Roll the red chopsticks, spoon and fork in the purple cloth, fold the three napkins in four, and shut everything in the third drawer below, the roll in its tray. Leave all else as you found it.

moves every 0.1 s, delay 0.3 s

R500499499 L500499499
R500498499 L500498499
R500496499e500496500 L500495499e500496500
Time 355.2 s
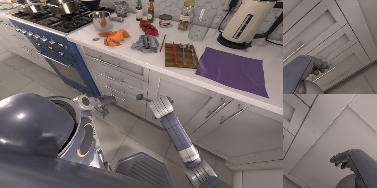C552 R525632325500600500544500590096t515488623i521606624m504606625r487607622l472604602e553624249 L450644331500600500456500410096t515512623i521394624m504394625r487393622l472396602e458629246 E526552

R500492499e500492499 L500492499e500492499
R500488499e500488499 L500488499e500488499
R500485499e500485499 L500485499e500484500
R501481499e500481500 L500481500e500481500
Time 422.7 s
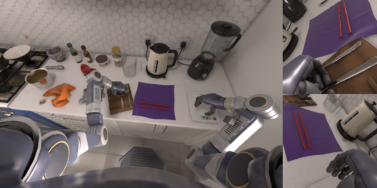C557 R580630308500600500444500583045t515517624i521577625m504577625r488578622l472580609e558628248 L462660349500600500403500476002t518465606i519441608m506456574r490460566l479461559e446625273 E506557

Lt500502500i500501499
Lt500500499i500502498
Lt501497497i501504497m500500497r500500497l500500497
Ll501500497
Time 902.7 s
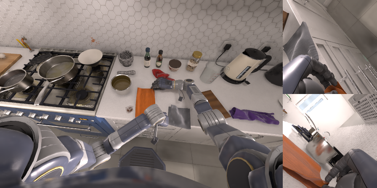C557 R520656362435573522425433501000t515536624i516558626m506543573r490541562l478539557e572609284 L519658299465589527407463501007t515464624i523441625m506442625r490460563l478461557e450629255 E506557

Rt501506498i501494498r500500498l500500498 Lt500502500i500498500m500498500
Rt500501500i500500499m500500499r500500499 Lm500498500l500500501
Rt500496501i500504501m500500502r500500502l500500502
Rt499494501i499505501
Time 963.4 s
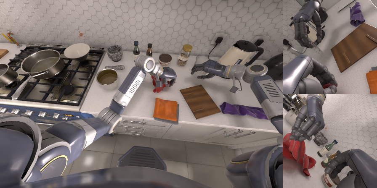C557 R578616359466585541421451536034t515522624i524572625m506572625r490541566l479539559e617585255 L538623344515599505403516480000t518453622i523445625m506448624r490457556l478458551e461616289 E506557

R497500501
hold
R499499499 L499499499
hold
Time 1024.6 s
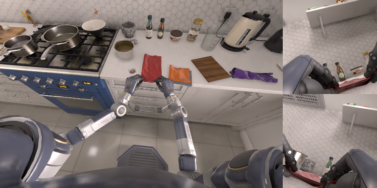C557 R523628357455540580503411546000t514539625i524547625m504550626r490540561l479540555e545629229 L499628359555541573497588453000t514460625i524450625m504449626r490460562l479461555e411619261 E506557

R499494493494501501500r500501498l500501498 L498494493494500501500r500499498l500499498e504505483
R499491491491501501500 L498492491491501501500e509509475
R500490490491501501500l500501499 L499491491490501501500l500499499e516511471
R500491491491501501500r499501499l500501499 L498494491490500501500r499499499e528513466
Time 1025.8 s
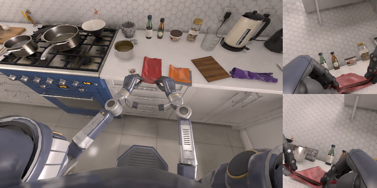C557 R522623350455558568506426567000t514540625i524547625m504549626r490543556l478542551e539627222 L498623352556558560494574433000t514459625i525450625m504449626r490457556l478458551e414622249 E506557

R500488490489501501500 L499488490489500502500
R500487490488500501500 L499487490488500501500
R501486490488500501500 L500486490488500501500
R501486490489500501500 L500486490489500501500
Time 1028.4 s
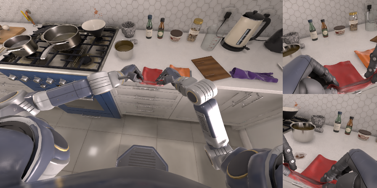C557 R521603336452585524511479597000t514540625i525548625m504549626r490543556l478542551e579622256 L497603339552585513489521403000t515459625i525449626m504449626r490457556l478458551e391581290 E506557

R503494514496500500500 L503494515495500501500e506485513
R503496515496501501500 L503495515496500501500e506486512
R503498516496501501500 L503498516496500500500e507490510
R503500516496500500500 L503500516496500500500
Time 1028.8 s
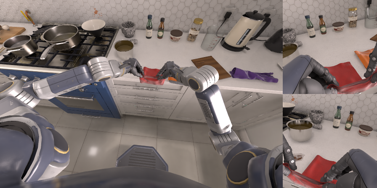C557 R522601342452586517512487598000t514540625i525548625m504549626r490543556l478542551e584615267 L498601345551586504487513402000t515459625i525449626m504449626r490457556l478458551e393575296 E506557

R504501516496500500500 L503501516496500500500t503476490
R503502516496500501500 L503502516496500501500
R503502515497500501500 L503502516497500501500
R503503515497500500500e503491510 L503503515497500501500
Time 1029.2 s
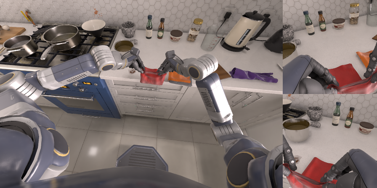C557 R523600349451587512513494599000t514540625i525548625m504549626r490543556l478542551e585610274 L499600352550586498487506401000t515459625i525449626m504449626r490457556l478458551e396570300 E506557

R503506514497500500500 L503506514497500500500
R503508513497500501500 L503508513497500500500
R503509512497500501500 L502509512497500500500
R503509512498500500500 L502509512498500500500e509499507
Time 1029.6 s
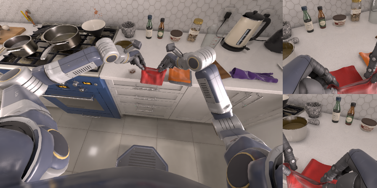C557 R524602356451587506513500599000t514540625i525548625m504549626r490543556l478542551e586607279 L500601359549587493486500401000t515459625i525449626m504449626r490457556l478458551e400569304 E506557

R502510512498500500500 L502510513498500500500
R502510512498500500500 L502510512498500501500
R503509512498500500500 L503510511498500501500
R503509511498500501500 L502508510498500500500
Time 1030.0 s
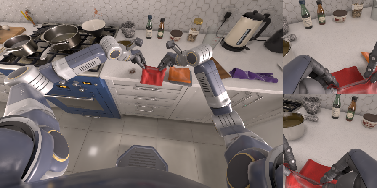C557 R525606362450587502512505599000t514540625i525548625m504549626r490543556l478542551e585605281 L501605365549586489486496401000t515459625i525449626m504449626r490457556l478458551e403569307 E506557

R502507507498501501500 L502506507
R501503504 L501504504499499500500
R500500501
hold
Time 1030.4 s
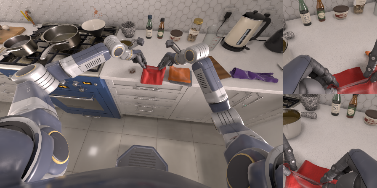C557 R526610367449586499512508599000t514540625i525548625m504549626r490543556l478542551e584604283 L502610371548586486486492401000t515459625i525449626m504449626r490457556l478458551e407571309 E506557

L500499499
R500500499
L500500500
R501502501 L500501501
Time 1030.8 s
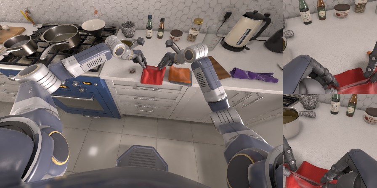C557 R526611369449586499513509599000t514540625i525548625m504549626r490543556l478542551e584604283 L503611372549586486487491401000t515459625i525449626m504449626r490457556l478458551e408571309 E506557

R501504504499500500500 L500504503499500500500
R501506507 L501507507
R502508509499500500500 L501509510499500500500
R502510510499500500500 L501510510499500500500
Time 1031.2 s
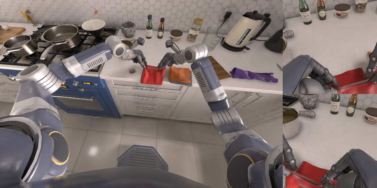C557 R527612370449586498513510599000t514540625i525548625m504549626r490543556l478542551e584603284 L503612373549586485487491401000t515459625i525449626m504449626r490457556l478458551e409571310 E506557

R502510510499500500500 L501510509499500501500
R502511509499500500500 L501510509499500501500
R502511508499500500500 L501510509499500500500e510502505
R501511507499500500500 L501511508499500500500e509502504
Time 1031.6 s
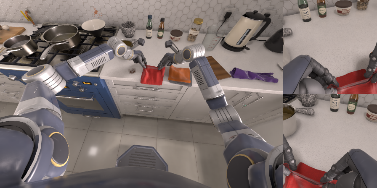C557 R527616374449586497513511599000t514540625i525548625m504549626r490543556l478542551e583603285 L503616377548586484487489401000t515459625i525449626m504449626r490457556l478458551e411573311 E506557

R501510507499501500500 L501511507499500500500
R501508505 L501509505
R501505503 L500505503
R501502501500500500500 L500502501500500500500
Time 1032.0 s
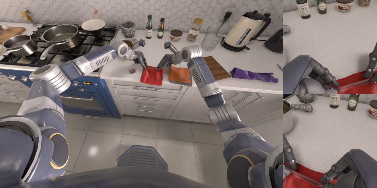C557 R528621378449586495513513598000t515540625i525548625m504549626r490543556l478542551e581602286 L504621381548586482487487402000t515458625i525449626m504449626r490457556l478458551e415574312 E506557

hold
hold
hold
Rt503522491i496491496m501489493r500500501 Lt502478491i496510496m501511494r500500501l500500501
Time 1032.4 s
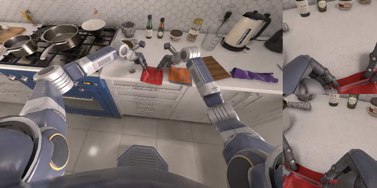C557 R528623379449586495513514598000t515540625i525548625m504549626r490543556l478542551e580602287 L504623383548586481486486402000t515458625i525449626m504449626r490457556l478458551e417576313 E506557

Rt502512495i498498498m502496496r500499504l501498502 Lt501488495i498504498m502505496r500501502l501501503
Rt501501499i499505500m501504499r500497508l500499504 Lt501500498i499498499m502497498r500501505l501502507
R500500499t499497500i501510502m499506499r500499506l500499505 Lt500504499i500496499m502495499r500502505l500501505
Ri500512501m500506499r500499503l500499504 Lt499505500i499497499m501495499l500501503
Rt501498500i501512501r500500502l500500502 Lt499505501i499497500m501496501r500500502l500500502
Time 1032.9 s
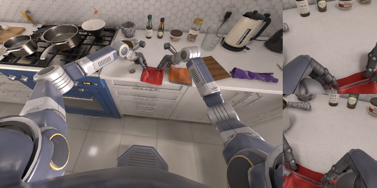C557 R528623379449586495513514598000t515540625i524549625m507550626r490542558l479540552e580602287 L504623383548586481487486402000t515458625i524447626m505448626r490458558l479459553e417576313 E506557

Ri500506499r500500502l500500502 Lt500502501i500499501m500499501r500500502
Ri500498499m500500501r500500502 Lr500500502l500500502
Rt500498500i500497499m500501501r500500502l500500502 Lt500501500i500499500m500499500r500500502
Rl501500501 Lr500500502
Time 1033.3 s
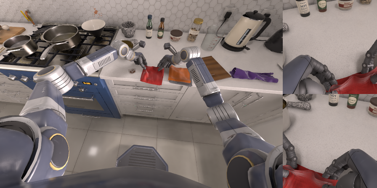C557 R528623379449586495513514598006t515537625i524560627m506557625r490541564l478540557e580602287 L504623383548586481487486402005t515463624i523443625m507443625r490459562l478460558e417576313 E506557

Ll501500501
Rl501499501 Lr500501501
Rt500498500i500502500m500503500 Lt500502500i500497500m500498500r500501501
hold
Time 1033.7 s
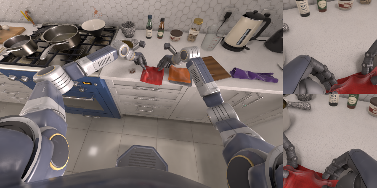C557 R528623379449586495513514598008t515535625i524558625m506558626r490541566l479540559e580602287 L504623383548586481487486402008t515465625i523442625m507442626r490459565l479461560e417576313 E506557

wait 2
Rt500498500i500502500m500502500 Lt500503500i500498500m500498500
R500499499
Ri500502500 Lm500498500
hold
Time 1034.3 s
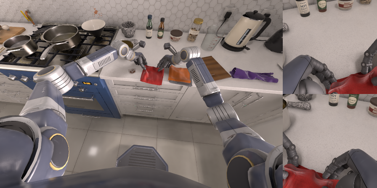C557 R528623379449586495513514598012t515533625i524560625m506561626r490541566l479539560e580602287 L504623383548586481487486402012t515466625i523439625m507440626r490460566l479461560e417576313 E506557

R500499500t500498500i500502500m500502500 L500499500t501501500i500498500m500498500
R500498502 L500499502
R500498504501500500500t500497500i500503500m500503500 L500498504501500500500t500503500i500497500m500497500
R501499506502500500500 L501498506502499500500t500502500
R501499508503500499500e501495504 L502498508503499500500i500499500
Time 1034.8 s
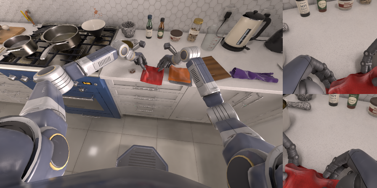C557 R528623379449586495513514598016t515531625i524562625m507563626r490541566l479539560e580602287 L504623383548586481487486402017t515469625i523437625m507437626r490460566l479461560e417576313 E506557

R501498509504500499500 L502498509503500500500
R502498510504500500500 L501498510504500499500
R502497510504500500500 L501498510505500499500
R501494509505500499500 L501496509505500499500t500501500
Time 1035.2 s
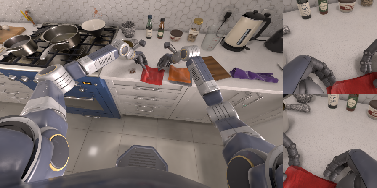C557 R528623383449586497513511598022t515528625i524565625m507566626r490541566l479539560e580600288 L505623386548586484487489401022t515471625i523434625m507435626r490460566l479461560e418575314 E506557

R501491507505500499500 L501490506505500499500
R501485504506500499500t500499500i500501500 L501484503505500500500i500499500m500499500e499492502
R500479500506500499500 L500478500506500500500t500501500e496491501
R501475495506500500500t500498500i500502500m500502500 L499476496506500499500t500502500i500498500m500498500e492491499
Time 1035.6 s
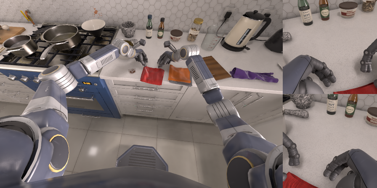C557 R529622387450587502513505599022t515528625i524565625m507566626r490541566l479539560e580599290 L505622391549586489487495401022t515471625i523435625m507434626r490460566l479461560e420576314 E506557

R502474491506500500500 L496475491506500499500
R504475486506500499500t501498500i500502500 L493475486506500499500t500502500i500498500m500498500
R505475480506499499500 L490474482507499499500
R506475476507499499500t500498500i500502500m500502500 L488474479507499499500t500502500i500498500m500498500
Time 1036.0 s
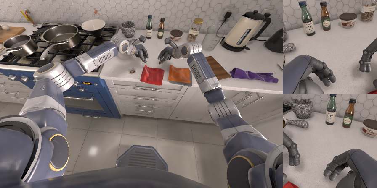C557 R529614388451587510513496599024t514527625i524567625m507566626r490541566l479539560e581599289 L505614392550587496487503401025t515473624i523433625m507433626r490460566l479461560e417573314 E506557

R507475476507499499500 L488475477507499499500i500499500e478493488
R506478479506499499500t500499500 L490478479506500499500e482495489
R504482484504499500500 L493483484504500499500e488498492
R502490490502499500500 L495489491502500500500
